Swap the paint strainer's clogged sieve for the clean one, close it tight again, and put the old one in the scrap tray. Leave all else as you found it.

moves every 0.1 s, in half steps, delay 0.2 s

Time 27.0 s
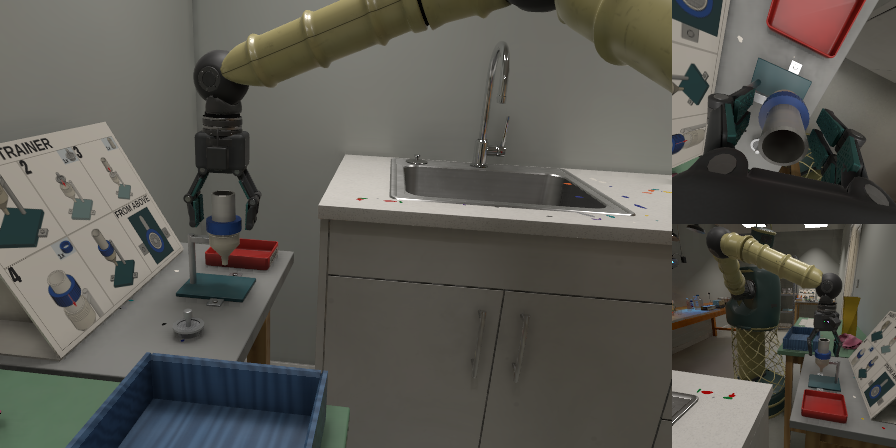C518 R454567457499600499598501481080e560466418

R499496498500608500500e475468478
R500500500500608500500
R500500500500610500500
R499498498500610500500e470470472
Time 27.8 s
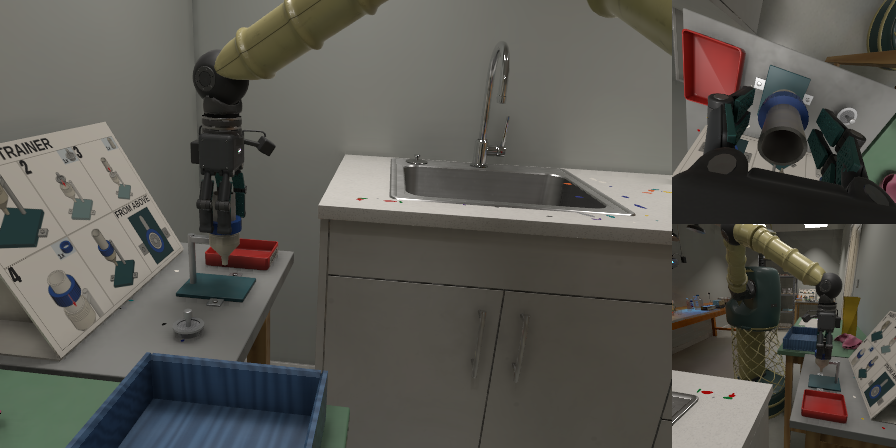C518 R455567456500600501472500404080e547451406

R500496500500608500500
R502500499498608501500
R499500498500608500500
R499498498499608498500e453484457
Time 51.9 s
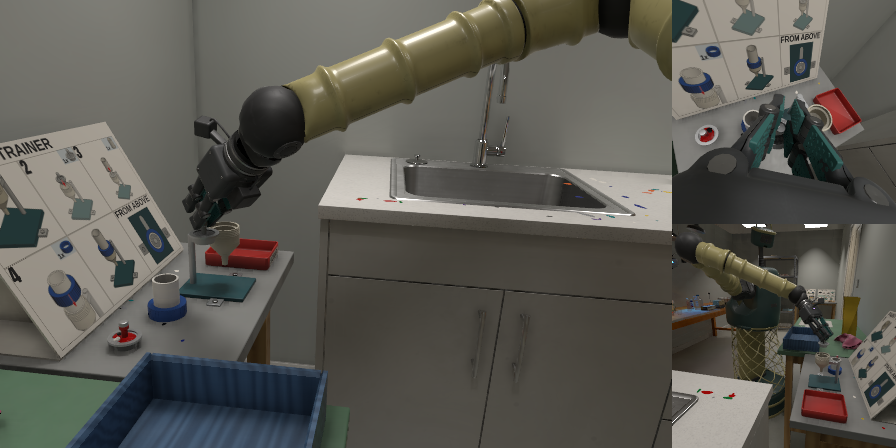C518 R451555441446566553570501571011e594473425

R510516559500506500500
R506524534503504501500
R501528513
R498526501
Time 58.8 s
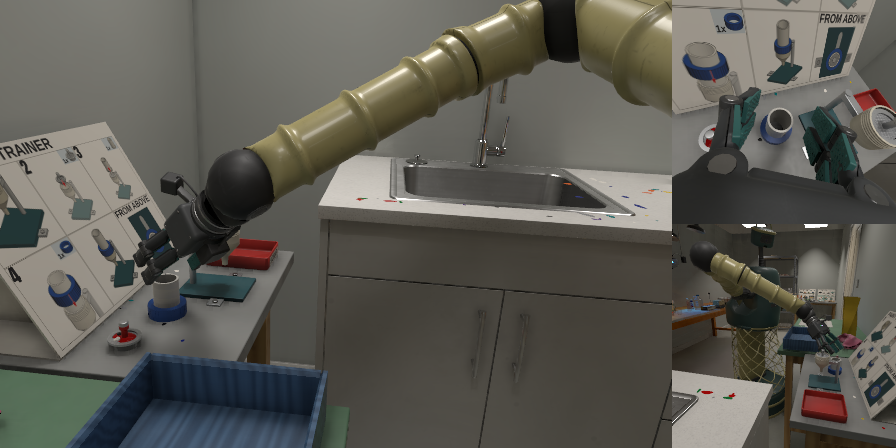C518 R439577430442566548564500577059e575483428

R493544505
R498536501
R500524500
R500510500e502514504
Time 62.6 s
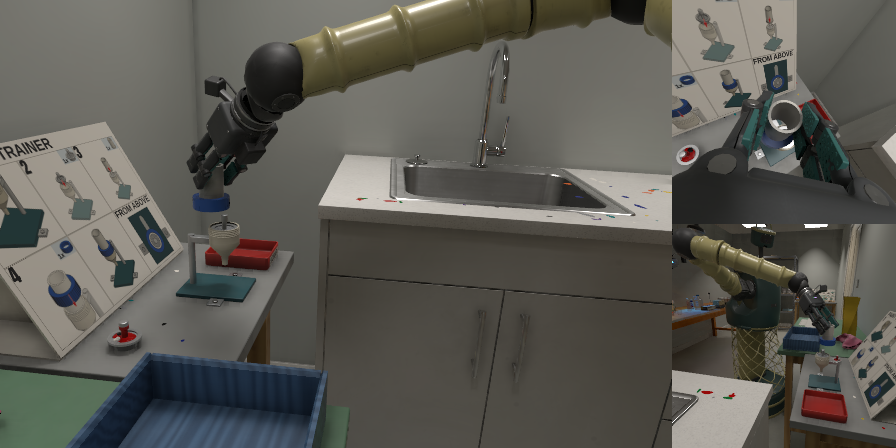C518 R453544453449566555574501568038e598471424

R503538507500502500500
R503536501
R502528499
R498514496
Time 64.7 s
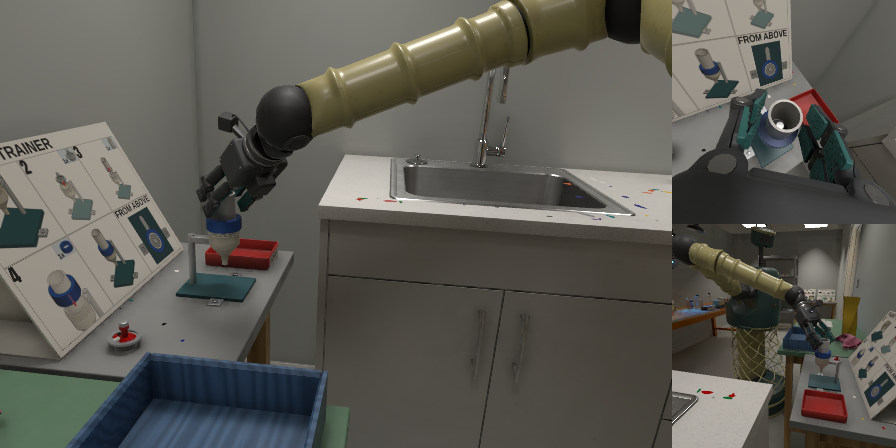C518 R455558455450566556575501567066e596476426

hold
R496502502493492488516e490490498
R495506504485486476500
R493508505482484473500
R495508502482484473500
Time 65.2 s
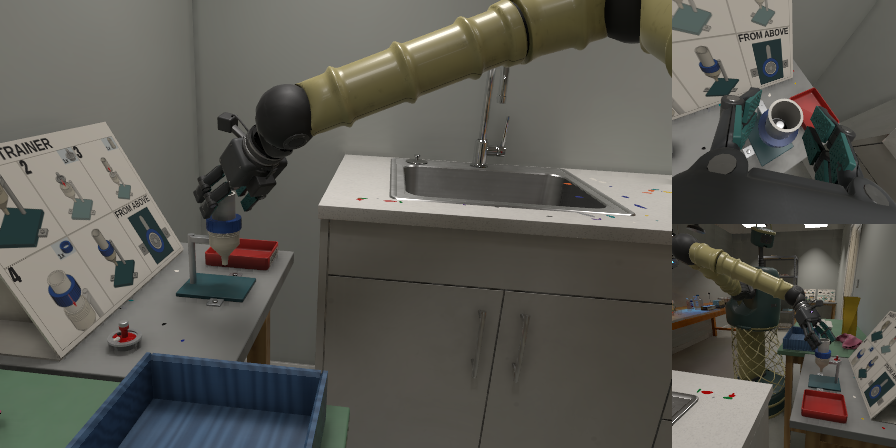C518 R455558456452571551572499569071e594473425

R496508502482484473500e470490496
R498510501482484473500
R498512501480484474500
R498512501480484474500
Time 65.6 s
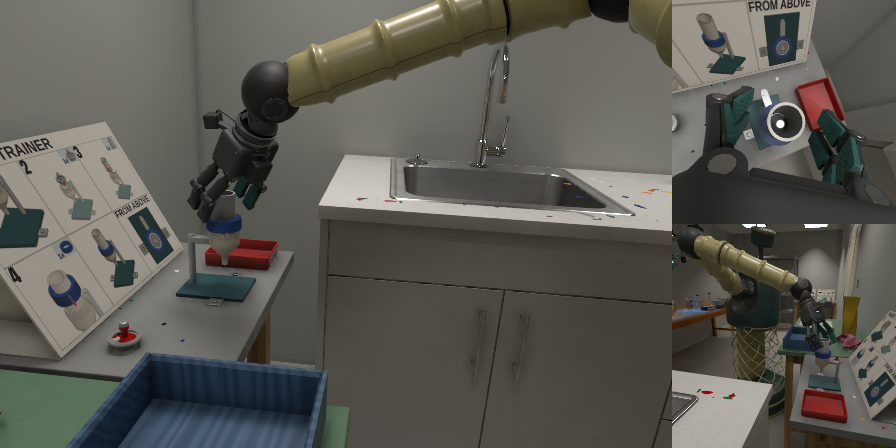C518 R454560457462586535562495578082e587470424

R499512498482482473500
R501512497482482473500
R501510497482484473500
R501512497482484473492
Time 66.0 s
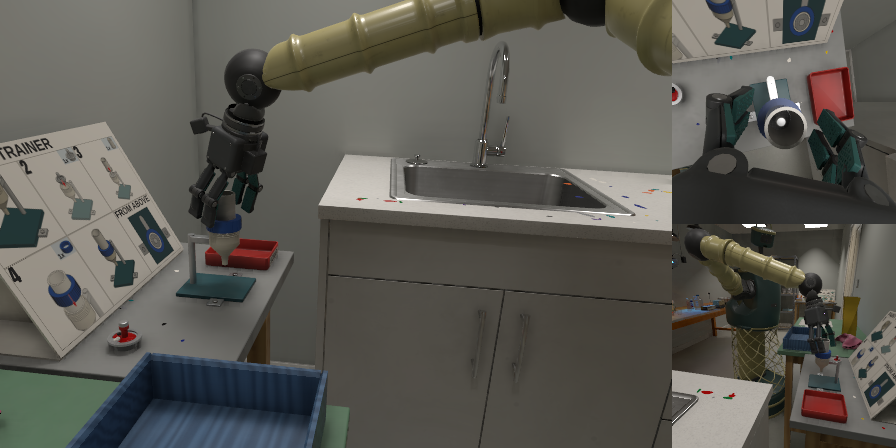C518 R454563457477596518550496586082e579472424

R499510498482484473500e447522499
R501510497484486474500
R502506499491490484500
hold
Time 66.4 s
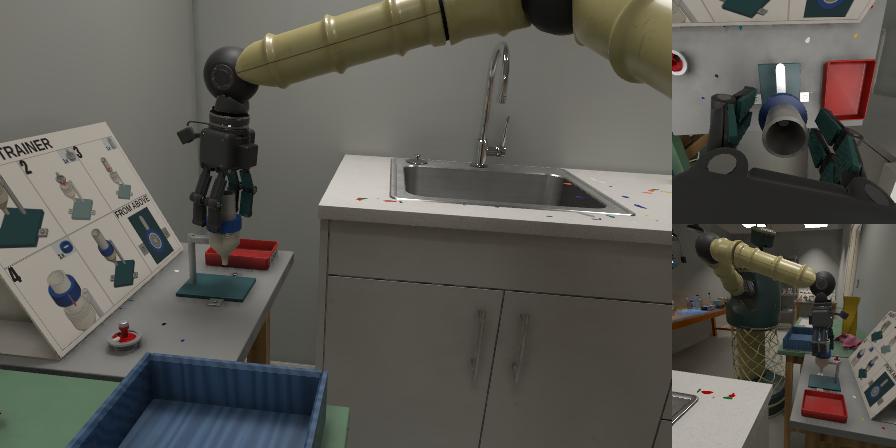C518 R454566457496600502539500592074e567476424

R502498499500500500500
R499500498500502500473
hold
hold
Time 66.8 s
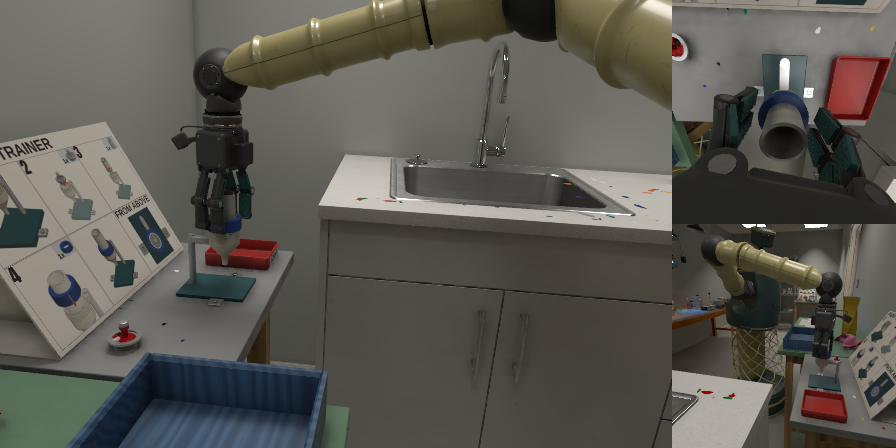C518 R454566457500600499536501593073e566477424

hold
hold
hold
R500500500500544500500
R500500500500588500500e492482492
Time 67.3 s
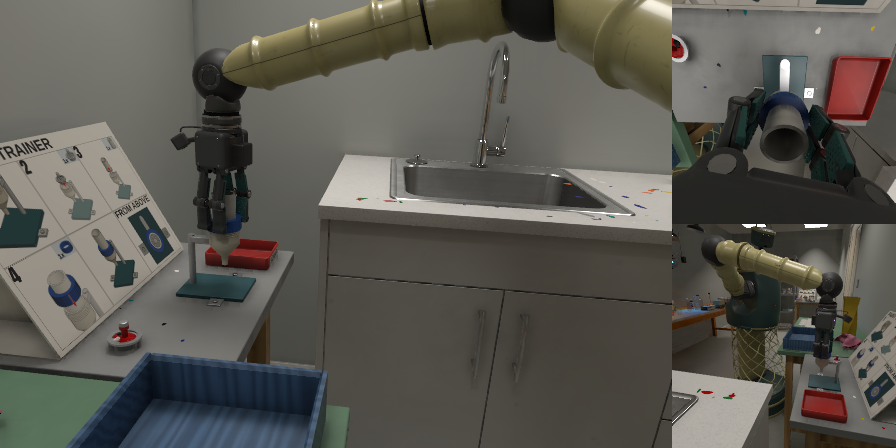C518 R454566456500600499536501593057e566477424

R500500500500604500500
R500500500500604500500
R500500500500604500500e490476487
R500498500500604500500
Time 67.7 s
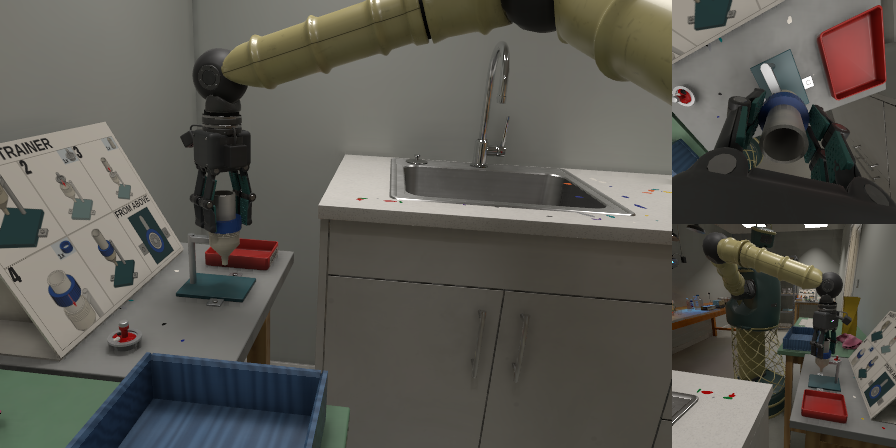C518 R454566456500600500584500554057e563472422

R500498500500604500500
R500498500500604500500e486472484
R500498500500606500500
R500498500500608500500
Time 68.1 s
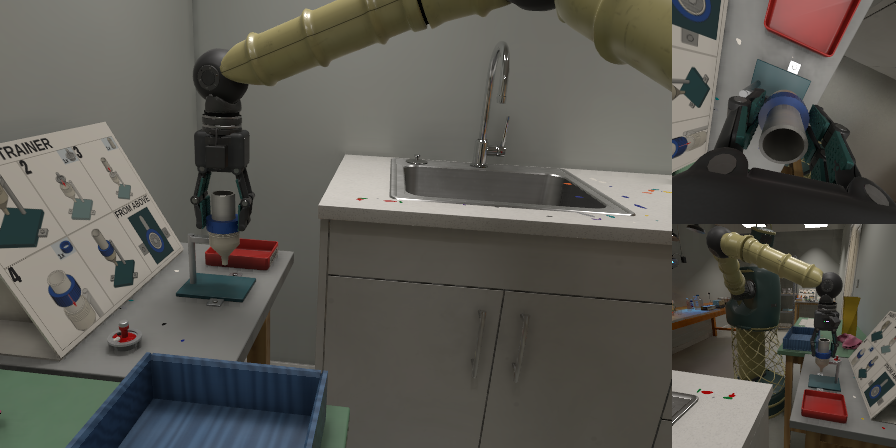C518 R454566457500600500597500478057e560466418

R500498500500610500500e480470478
R500498500500610500500
R500498500500608500500
R500498500500608500500e471468473
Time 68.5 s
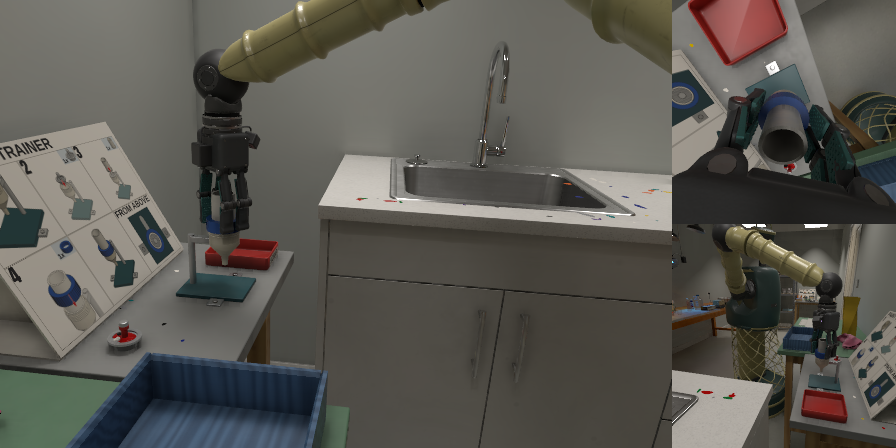C518 R454567457499600500549500413057e555459414

R500498500500610500500
R500498500500610500500
R500498500500610500500e463472466
R500498500500608500500
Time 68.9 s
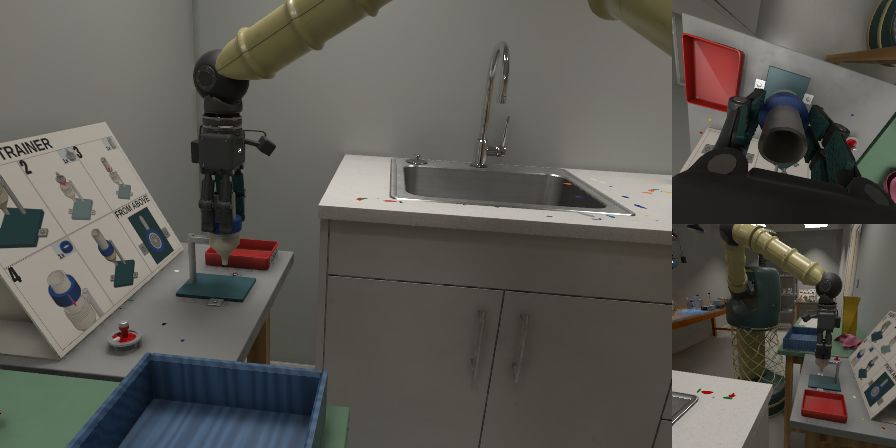C518 R454567456500600501469500405057e548452407

R500498500498610501500
R500498500498610501500e457478462
R500498500500608500500
R500498500500608500500e456480460
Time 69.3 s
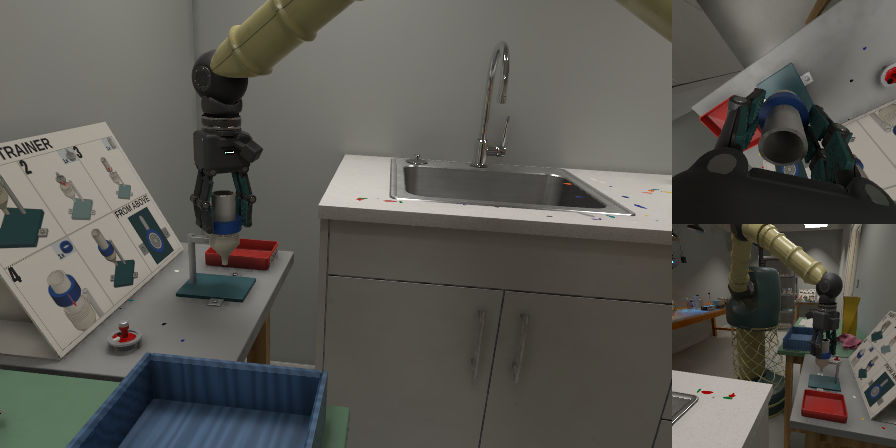C518 R454567457500600500408500460057e539447399

R500498500500610500500
R500498500500610500500
R499498498500608500500
R499498498502608499500e452492455
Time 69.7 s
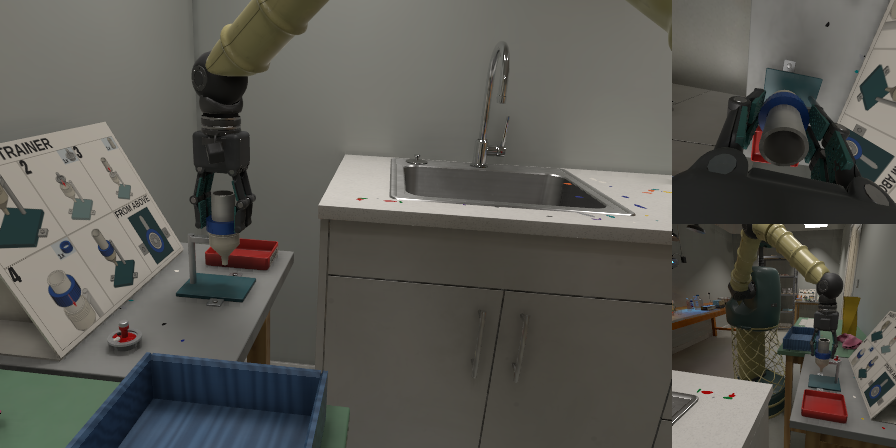C518 R454567457500600499409501541057e529443389

R499498498502608499500
R501498497500610500500
R499498498499610498500
R499498498499608498500
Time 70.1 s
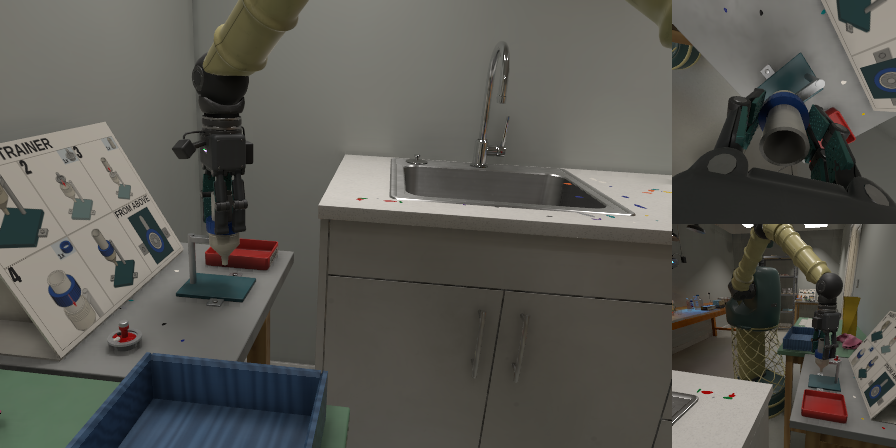C518 R455567457500600499469500595057e518442380

R499498498499596498500e456510460
R501498497499578498515
R501498497500550500512
R499498498500522500500
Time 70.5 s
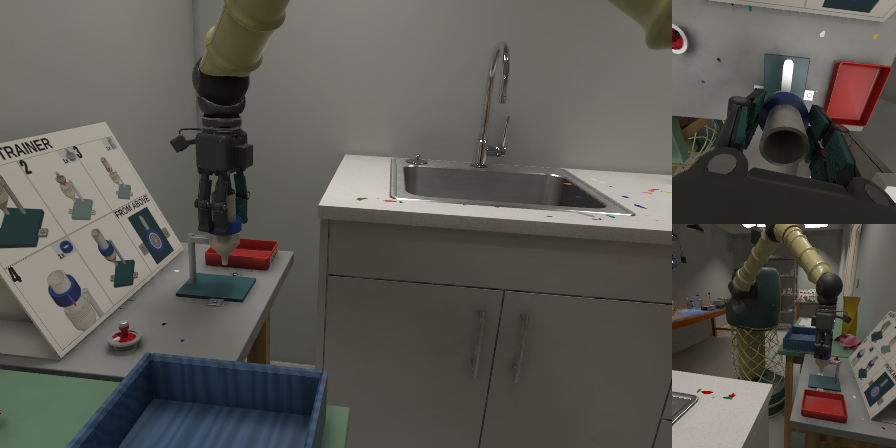C518 R455567457500600500544501590057e508444371

hold
hold
R502500499
hold
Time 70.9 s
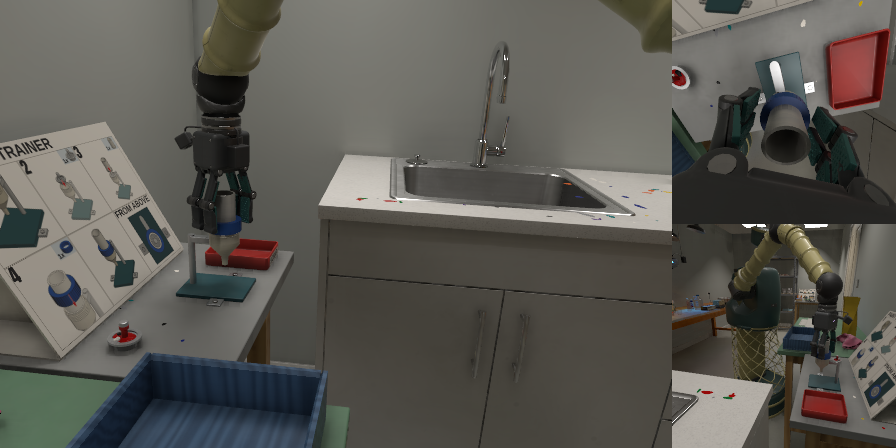C518 R454567457500600500558500581069e507445370

hold
hold
R500500500500492500511
R500500500500454500500
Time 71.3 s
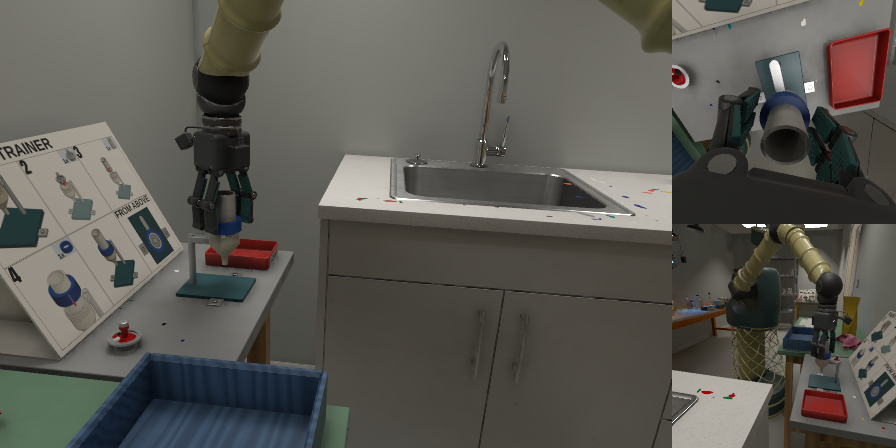C518 R455567457500600500558500582069e507444370

R500498500500412500500
R502498499500394500500e552488545
R500500500500390500500
R500500500500390500500
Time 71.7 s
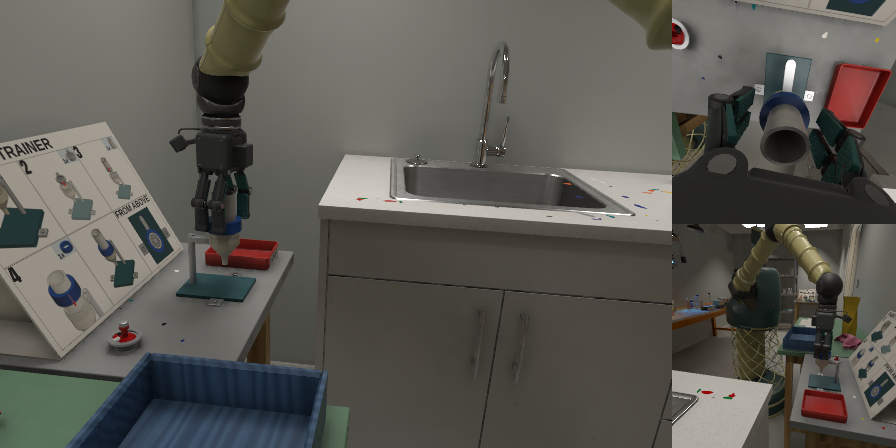C518 R455567457500600500506500600080e514443376

R499498498500392500500
R499498498500392500500e553502547
R500498500500392500500
R501500502500392500500
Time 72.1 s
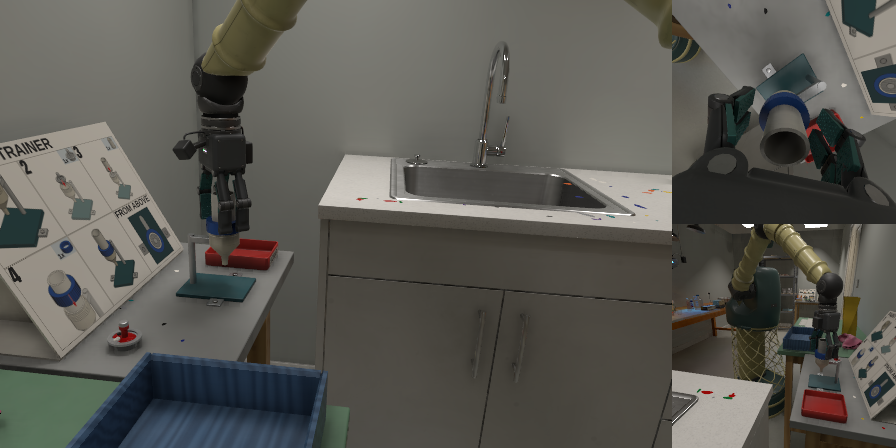C518 R454567456501600500430501571080e525442386

R500500500500392500500e551514547
R499500498500392500500
R500498500500392500500
R500500500500392500500
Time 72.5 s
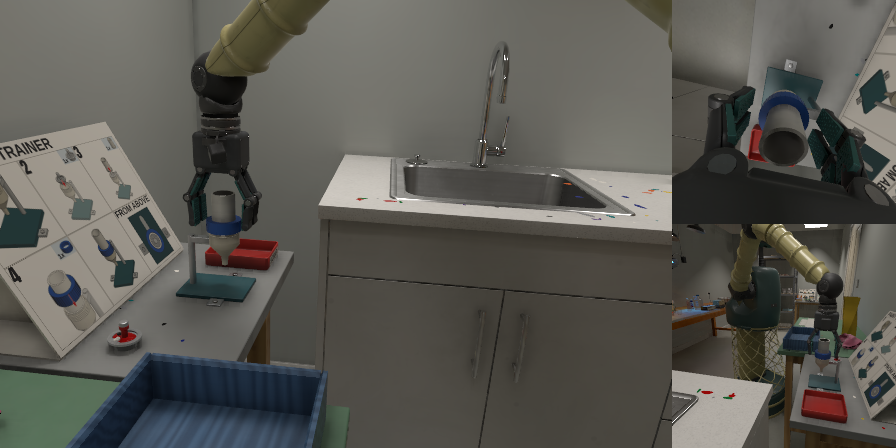C518 R454567457501600500400501496080e536445396

R499500498500390500500e547526543
R501500497500390500500
R500500500500392500500
R500500500500392500500e540532537
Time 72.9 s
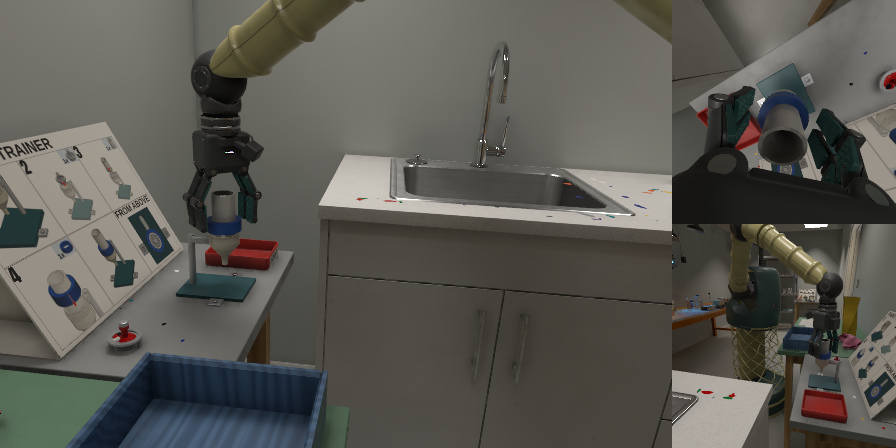C518 R454567457500600501437501423080e546450405

R499500498500392500500
R502500499500392500500
R500500500500390500500e531534530
R499500498500390500500
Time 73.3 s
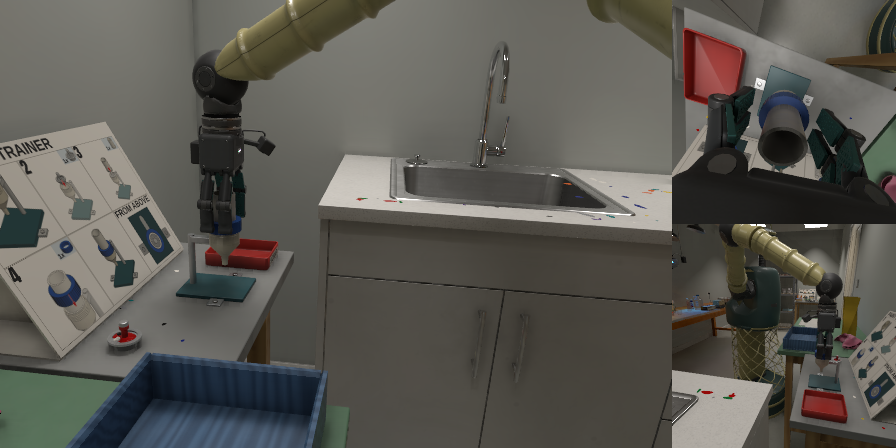C518 R454567457500600500515501401080e553457412

R499500498500392500500
R499500498500394500500e523534523
R499500498500396500500
R500500500500396500500
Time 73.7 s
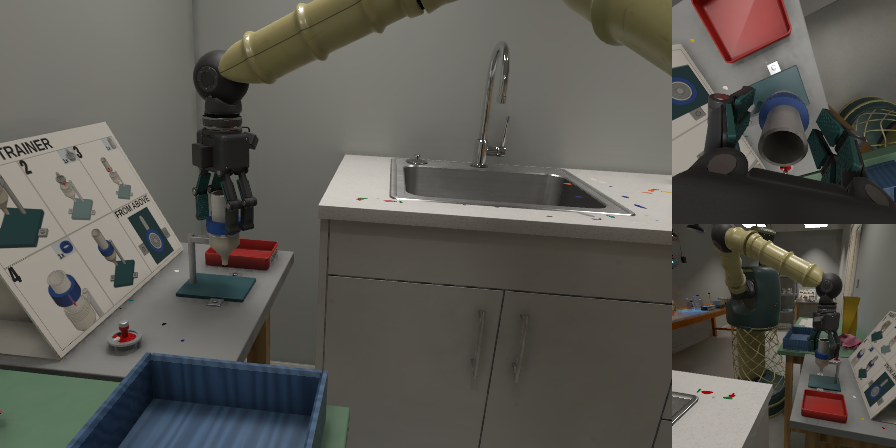C518 R454567456500600500583500444080e559464417

R500498500500396500500e519530518
R499500498500398500500
R499500498500398500489
R499500498500396500500e513528514
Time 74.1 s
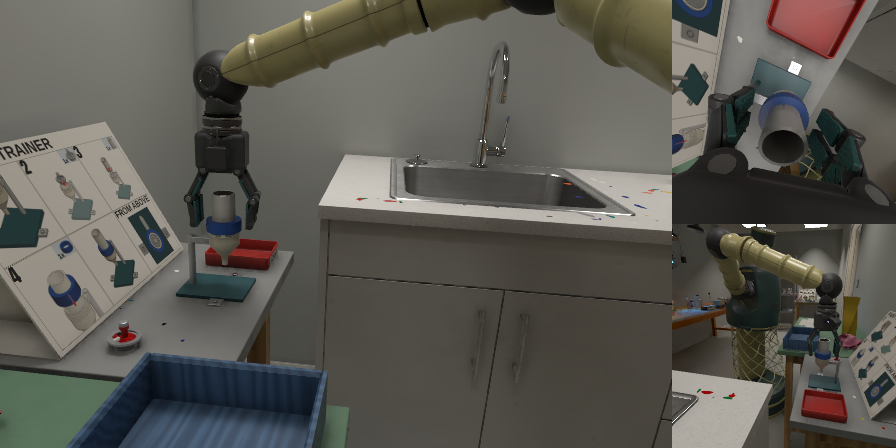C518 R454567457500600500598500520080e563471421

R499500498500396500500e520544520
R500502500500406500500e522550521
R500502500500424500500
R499498498500450500500
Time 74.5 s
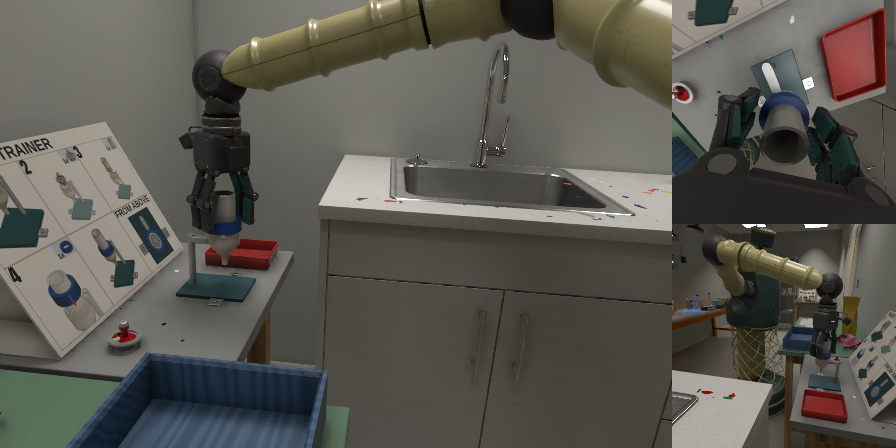C518 R454567457500600500556500583069e566479425

hold
R501498497500496500500
R502502499500500500478
R500502500
